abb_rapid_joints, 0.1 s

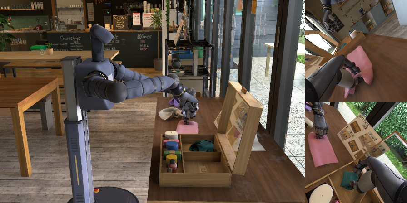R joints 105 61 -102 106 86 -53 18, 562 -238 205, 1 0 -100, 87 50 1, 27, tips 15 26 124, 23 68 125, 6 67 125, -10 40 66, -22 40 59. L joints 58 32 -63 63 116 -70 -81, 577 110 24, -3 -29 -96, 9 95 -29, 6, tips 16 -32 125, 25 -53 126, 7 -52 126, -10 -40 62, -21 -39 56. Torso joints 679. Base. Camera 470 -1740 743, -6 95 -30, 100 6 -2
T_ROB_R: MoveAbsJ [104.8,61.2,-101.6,106.2,86.1,-53.4,17.9], vmax, fine, tool0;
T_ROB_R: g_MoveTo 26.7;
T_ROB_R: Set_thumb [14.9,25.9,124.1];
T_ROB_R: Set_index [23.5,67.8,125.1];
T_ROB_R: Set_middle [6.2,67.2,125.3];
T_ROB_R: Set_ring [-10.0,39.9,66.3];
T_ROB_R: Set_little [-21.7,39.5,59.3];
T_ROB_L: MoveAbsJ [58.3,31.8,-63.3,62.9,116.0,-70.5,-81.5], vmax, fine, tool0;
T_ROB_L: g_MoveTo 5.9;
T_ROB_L: Set_thumb [15.6,-31.6,125.4];
T_ROB_L: Set_index [24.5,-52.9,126.1];
T_ROB_L: Set_middle [7.1,-52.1,126.2];
T_ROB_L: Set_ring [-10.1,-40.0,62.3];
T_ROB_L: Set_little [-20.9,-39.2,56.4];
Set_torso [678.9];
Set_base [0.0,0.0,0.0];

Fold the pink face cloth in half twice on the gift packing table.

T_ROB_R: g_MoveTo 26.6;
T_ROB_R: Set_thumb [14.9,26.0,124.1];
T_ROB_R: Set_index [23.8,67.7,125.2];
T_ROB_R: Set_middle [6.1,67.2,125.3];
T_ROB_R: Set_ring [-10.0,39.8,66.3];
T_ROB_R: Set_little [-21.5,39.5,59.4];
T_ROB_L: MoveAbsJ [60.2,31.9,-65.0,65.0,114.9,-69.7,-78.2], vmax, fine, tool0;
T_ROB_L: g_MoveTo 0.0;
T_ROB_L: Set_thumb [17.3,-56.9,116.6];
T_ROB_L: Set_index [21.1,-41.1,121.2];
T_ROB_L: Set_middle [5.4,-40.8,119.9];
T_ROB_L: Set_ring [-10.1,-40.0,59.6];
T_ROB_L: Set_little [-19.9,-39.2,54.3];
